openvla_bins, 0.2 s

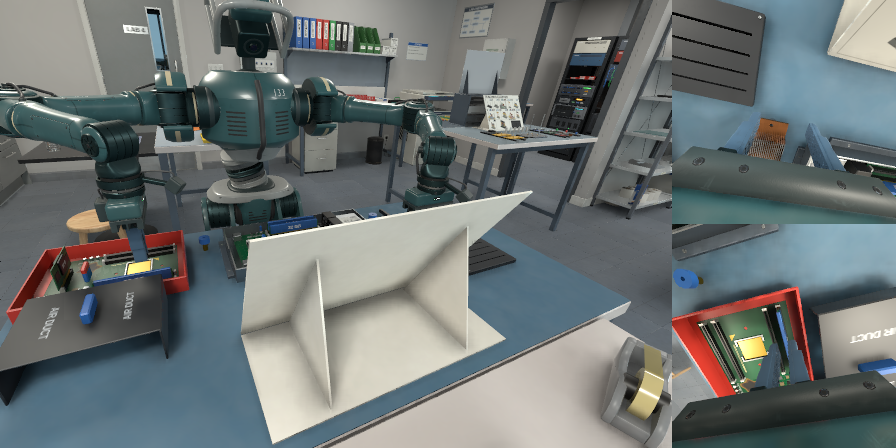R -370 54 605, -5 89 45, 43 42 -80, 13. L 211 28 785, -5 89 45, -90 15 -40, 63. Base. Camera 419, 5 -89 -44

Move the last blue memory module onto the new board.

116 140 128 128 128 128 29 128 128 128 128 128 128 147 128 128 128
